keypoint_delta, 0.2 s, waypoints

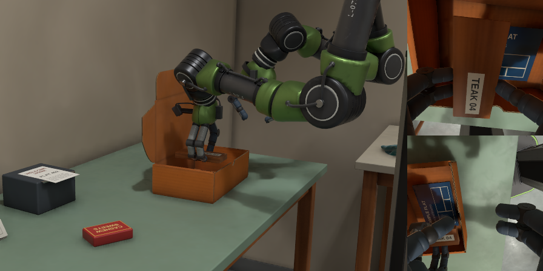R 142 283 1425, 2 100 -1, 92 -2 -39, 48, tips 0 -33 129, 12 31 131, -12 32 131. L 12 368 1375, 0 100 0, 39 0 92, 46, tips 0 31 132, 12 -31 133, -12 -31 133. Base. Camera 455, 1 22 98, 100 -3 0

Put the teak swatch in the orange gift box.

R500500500496500502504500498t500500500i500500500m500500500 L494539502492499487504499515t500493498i500505498m500505499 B500500500
